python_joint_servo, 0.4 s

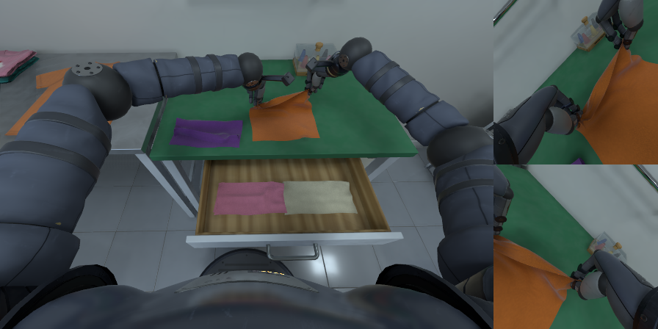R joints 70 37 -63 72 58 -59 18, 717 -233 835, 6 2 -100, 97 23 7, 0, tips 12 44 123, 21 49 125, 6 50 126, -13 47 122, -27 49 109. L joints 89 9 -100 71 56 -57 64, 674 -43 822, 7 -1 -100, -98 20 -7, 0, tips 19 -50 119, 22 -56 127, 5 -38 121, -12 -47 122, -28 -83 110. Torso joints 568. Base. Head 0 57. Camera 120 0 1266, 54 0 -84, 0 -100 0
right.servo_j([1.222, 0.651, -1.099, 1.258, 1.020, -1.035, 0.322])
right.gripper.move(0.000)
right.move_thumb(0.012, 0.044, 0.123)
right.move_index(0.021, 0.049, 0.125)
right.move_middle(0.006, 0.050, 0.126)
right.move_ring(-0.013, 0.047, 0.122)
right.move_little(-0.027, 0.049, 0.109)
left.servo_j([1.561, 0.152, -1.748, 1.236, 0.975, -0.997, 1.124])
left.gripper.move(0.000)
left.move_thumb(0.019, -0.050, 0.119)
left.move_index(0.022, -0.056, 0.127)
left.move_middle(0.005, -0.038, 0.121)
left.move_ring(-0.012, -0.047, 0.122)
left.move_little(-0.028, -0.083, 0.110)
torso.move(0.568)
base.move(0.000, 0.000, 0.000)
head.move(-0.002, 1.002)

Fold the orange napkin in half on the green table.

right.servo_j([1.219, 0.660, -1.098, 1.277, 1.017, -1.040, 0.332])
right.move_thumb(0.021, 0.079, 0.101)
right.move_index(0.018, 0.026, 0.113)
right.move_middle(0.005, 0.037, 0.118)
right.move_little(-0.028, 0.049, 0.109)
left.servo_j([1.563, 0.154, -1.748, 1.242, 0.974, -1.001, 1.127])
left.move_thumb(0.021, -0.074, 0.104)
left.move_index(0.019, -0.025, 0.112)
left.move_middle(0.005, -0.036, 0.118)
